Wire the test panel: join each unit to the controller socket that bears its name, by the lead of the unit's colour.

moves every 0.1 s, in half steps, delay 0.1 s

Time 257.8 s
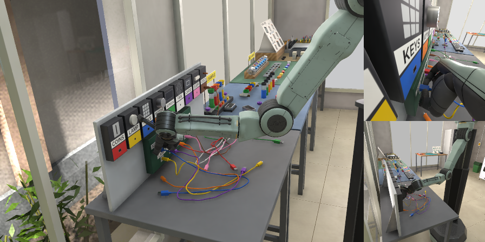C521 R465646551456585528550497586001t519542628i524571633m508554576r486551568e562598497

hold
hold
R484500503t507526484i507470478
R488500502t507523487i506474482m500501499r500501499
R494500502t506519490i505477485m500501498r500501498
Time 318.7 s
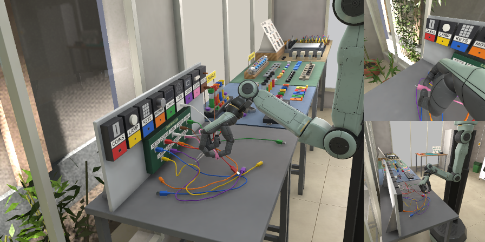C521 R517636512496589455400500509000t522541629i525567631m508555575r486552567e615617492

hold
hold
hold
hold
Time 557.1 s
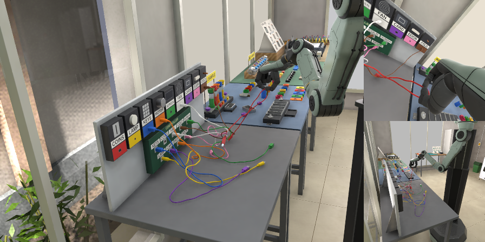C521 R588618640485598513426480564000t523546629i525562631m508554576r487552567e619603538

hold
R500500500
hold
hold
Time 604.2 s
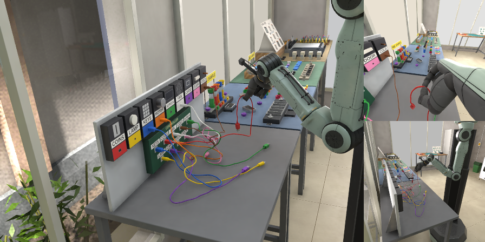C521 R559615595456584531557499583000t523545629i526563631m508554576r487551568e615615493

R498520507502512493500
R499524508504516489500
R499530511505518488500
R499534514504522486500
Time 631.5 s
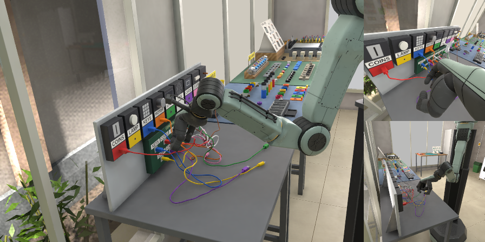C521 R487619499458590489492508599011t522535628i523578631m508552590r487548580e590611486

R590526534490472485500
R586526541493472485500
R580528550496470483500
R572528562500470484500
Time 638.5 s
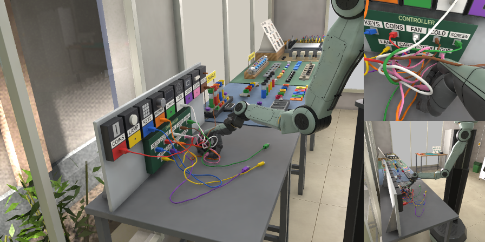C521 R512674585472589464422500562008t523536628i524573631m508552590r487549580e599609518

Rt500503500i501495500
Rt500503500i501495500
Rt500503500i501495500
Rt500502499i501496498
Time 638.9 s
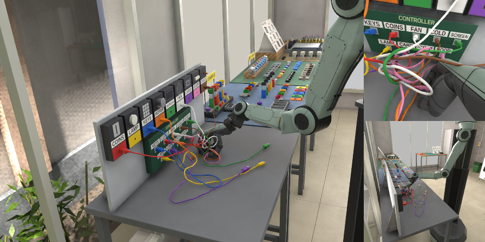C521 R512674585472589464422500562003t523538628i525569631m508552590r487549580e599609518

Rt501511495i502488493m500500497r500500497
Rt502519490i504482488m500499496r500500496
Rt502522489i504480487m500500496
Ri504481488m500500496r500500497
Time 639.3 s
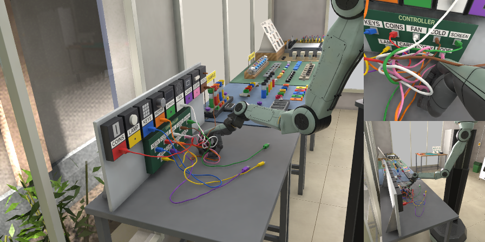C521 R512674585472589464422500562000t523540628i525565629m508552586r487549576e599610518

Rm500500496r500500497
Rm500500496r500500497
Rt502522489m500500496r500501497
R499502498m500500496r500501497
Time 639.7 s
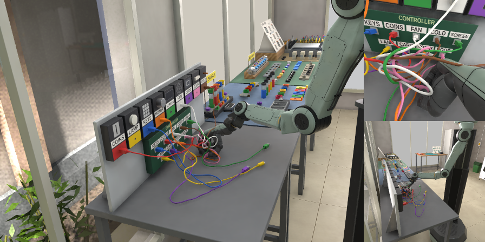C521 R512674585472589464422500562000t523540628i525566630m508552581r487549573e599610518

R497502497
Ri504480487m500501497r500501497
hold
hold
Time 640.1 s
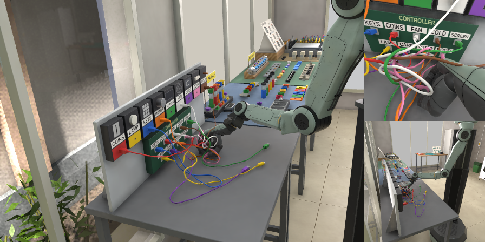C521 R512674585472589464422500562000t523540628i525566630m508553578r487550570e599610518

R504502502502500499500m500501499r500501499
R509500508
R517498517
R526494525502502499500t502520489i504481488
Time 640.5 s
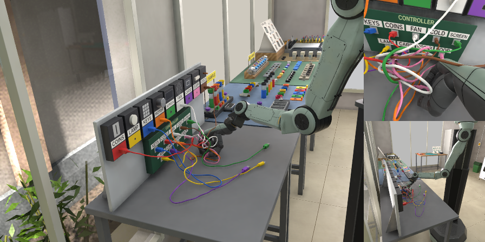C521 R513674586472589465422500562000t523540629i525566630m508554576r487551568e600610518

R533492530t501517492i503484491m500500499r500501499
R538490528503502497500t501512494i502488494m500501498r500501498
R546490527505504496500t501511495i502490495m500500499
R553490526505504496500
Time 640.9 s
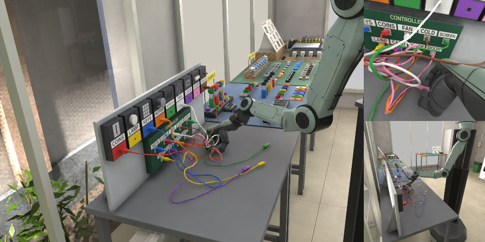C521 R521672592473590467423500564001t523540629i525566631m508555574r487552566e601609520

R556490524505502496500m500500501r500500501
R557490525506502495500
R556490527505502493500m500500501
R550488529506500492500
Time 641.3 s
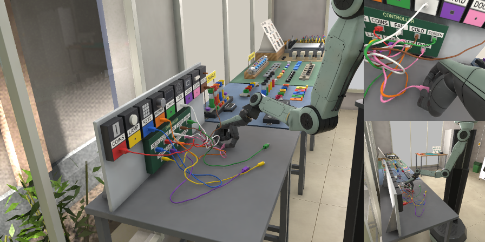C521 R533670598475593472424499565001t523540629i525566631m508555575r487552567e605610518

R545486530508498494500
R544484531508498494500
R541486531508496491500
R537488529508496491500
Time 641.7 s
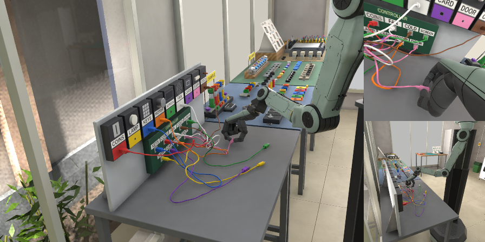C521 R545667606481596477423500564001t523540629i525566631m508554576r487552567e607610521

R528490521506498495500
R517494512
R508496506502500499500
hold
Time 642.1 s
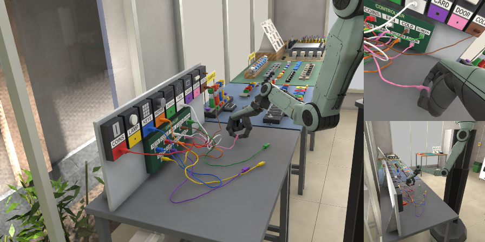C521 R550665609483597480423500564001t523540629i525566631m508554576r487552567e608610522

R500500500
hold
hold
R504498505500498500500
R507494512
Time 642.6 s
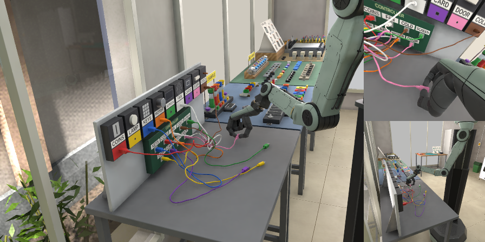C521 R550665609484597480423500563001t523540629i525566631m508554576r487552567e608609522

R513490525500498500500
R518488534
R522486539500496500500
R524484542
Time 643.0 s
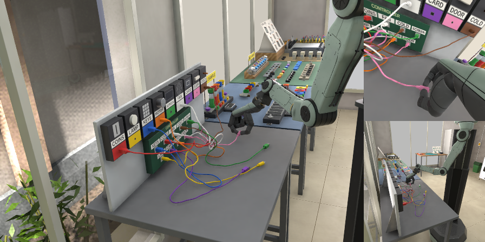C521 R554663617484597480421500562001t523540629i525566631m508554576r487552567e608607529

R524484542500496500500
R523486541
R520486540499498498500
R521486538499498498500
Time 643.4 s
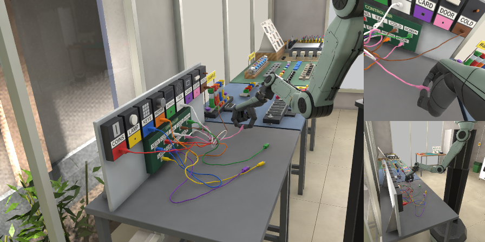C521 R559660626485596479420500560001t523540629i525566631m508554576r487552567e609602539

R516488529502498499500t501512494i502488494
R511494517i502489494
R506496508500498500500t500511495
R503498503t501513494i503488493
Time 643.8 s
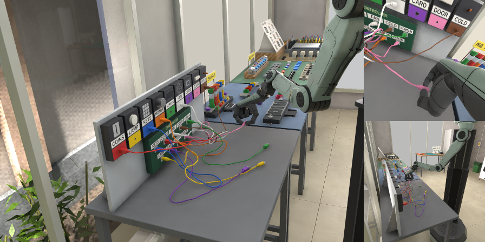C521 R561658630485597479419501559001t523540629i525566631m508554576r487552567e609600543

Rt501515493i503486492
Rt501517491i501484490
Rt502519489i500482488
Rt503521489i504480487
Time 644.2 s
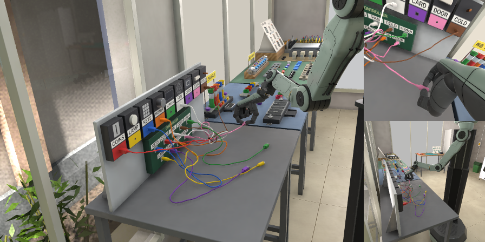C521 R561658630485597479419501559000t523541629i525566631m508554576r487552567e609600543

Rt503522488i505479486
hold
R501500502
R503502503502500499500
R505506506506500498500
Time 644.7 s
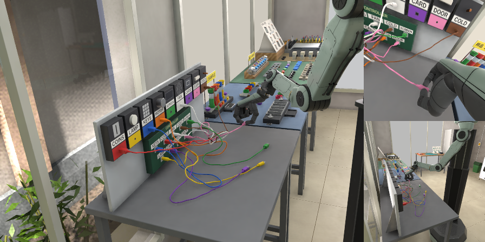C521 R561658630485597479419501559000t523541629i525566631m508554576r487552567e609600543

R506514508509500495500t502520489i504481487
R509518511509500492500t501515492i503485490m500500499r500500499
R510520515511500491500t500511495i502488493m500500498
R510522515514500491500t501512494i502487492m500500499
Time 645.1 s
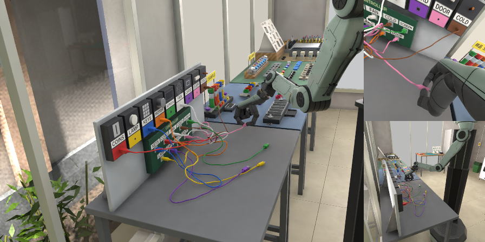C521 R563661632489598484419500559000t523541629i525566631m508554575r487552567e609600543

R510522515514500491500t501515493i503485491
R509518514511500491500t501517492i503484490m500500501r500500501
R509514511509500492500t501519490i503482488
R505510506t502521489i503480486m500500501
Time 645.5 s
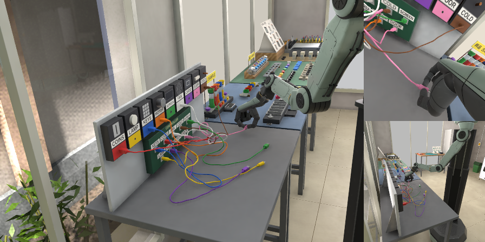C521 R565665636495600493419501559000t523541629i526566631m508554574r487552566e609601541

Rt502521488i504479485
R503500503
R503500500502500499500
R503500500
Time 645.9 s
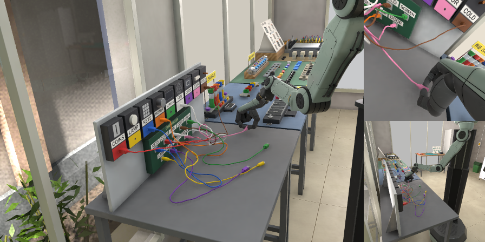C521 R565667637497600495419500559000t524541629i525566631m508554575r487552567e608601541

hold
hold
hold
hold
hold
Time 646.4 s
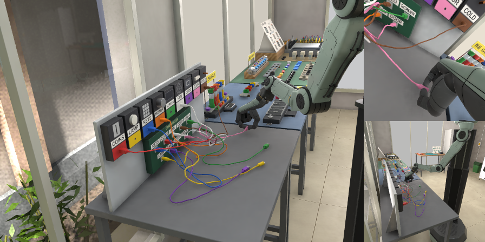C521 R565667637498600496419501559000t524541629i525566631m508554575r487552567e608601541

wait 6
R504498505
R509498511
R515496519500502500500
R520496525500504500500
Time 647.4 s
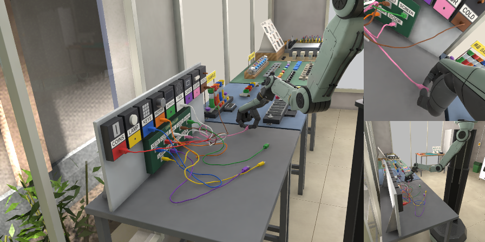C521 R567667638498600496419501559000t524541629i525566631m508554575r487552567e609601542

R526496528
R527496530500504500500
R527496530
R524496529501504502500
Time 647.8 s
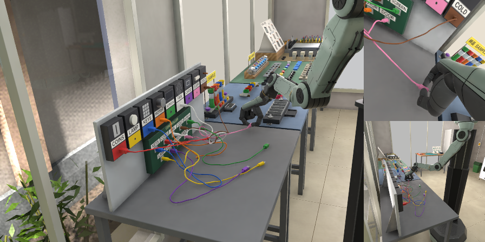C521 R571666644497600495421501561000t524541629i525566631m508554575r487552567e610598546

R519496523
R514498514500502500500
hold
Rt501521489
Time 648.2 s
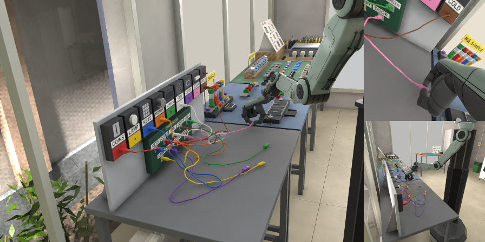C521 R575665648497600496422500563000t524541629i525566631m508554575r487552567e611596550

hold
hold
hold
hold
hold
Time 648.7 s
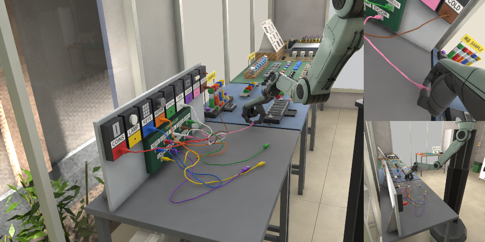C521 R575665648497600496422500563000t524541629i525566631m508554575r487552567e611595550

hold
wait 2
R498500494498494501500
R493500482497488503500
R489502468495478504500
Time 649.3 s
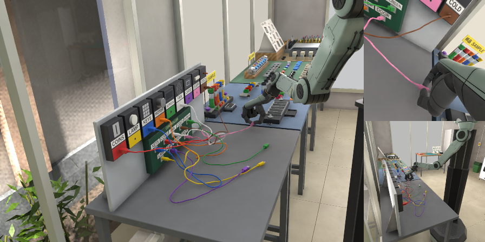C521 R574665646496600495420500560000t523541629i525566631m508554575r487552567e611595550

R485504453491470505500
R481504446489468506500
R480504444489466506500
R477506441488466505500
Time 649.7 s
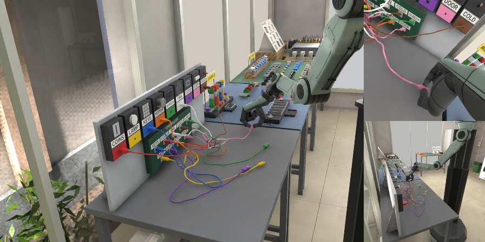C521 R571666636495599489409500542000t523541629i525566631m508554575r487552567e611596550

R476508439487466503500
R476512437485468504500
R476514439485470504500
R480516444486474501500
